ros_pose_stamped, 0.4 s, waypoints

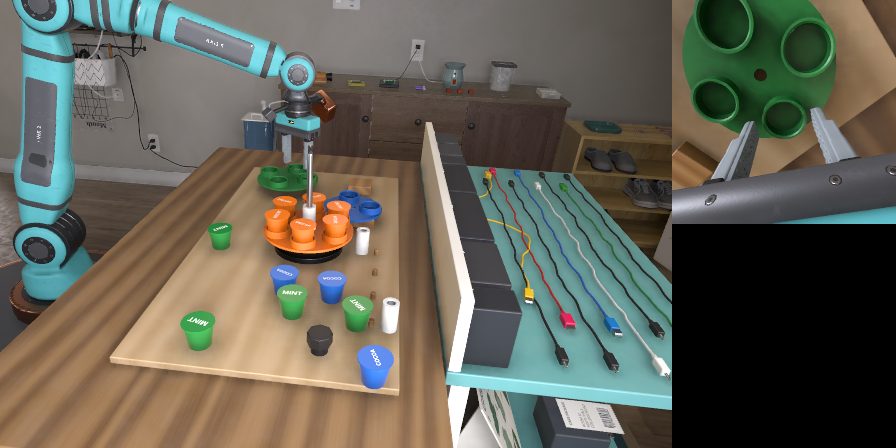R 719 54 66, 0 0 -100, -81 59 0, 57. Camera 820 -1137 492, 0 89 -45, 100 2 4
pose: {position: {x: 0.7188, y: 0.0540, z: 0.0663}, orientation: {x: 0.455, y: -0.890, z: 0.001, w: 0.002}}
gripper: {position: 0.0571}

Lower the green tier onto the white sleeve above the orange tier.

pose: {position: {x: 0.7185, y: 0.0535, z: 0.0500}, orientation: {x: 0.455, y: -0.890, z: 0.001, w: 0.002}}
